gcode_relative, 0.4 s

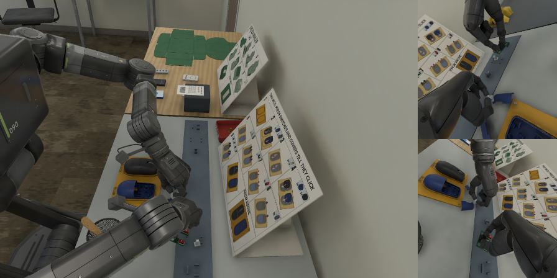R 498 -210 878, 0 0 -100, 37 93 0, 2, tips 15 34 124, 16 57 125, 7 45 63, -10 43 56, -22 41 51. L 480 -69 832, 5 -3 -100, -81 59 -6, 0, tips 17 -36 106, 19 -55 108, 7 -45 63, -10 -43 56, -22 -41 51. Base. Camera 525 -576 1493, 6 76 -65, 100 -2 7

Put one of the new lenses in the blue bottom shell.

T1 G91 G1 X0.0 Y0.0 Z0.0 A0.0 B0.0 C0.0 S0.0
T2 G91 G1 X-28.3 Y7.9 Z3.7 A0.1 B-0.2 C-15.3 S0.1
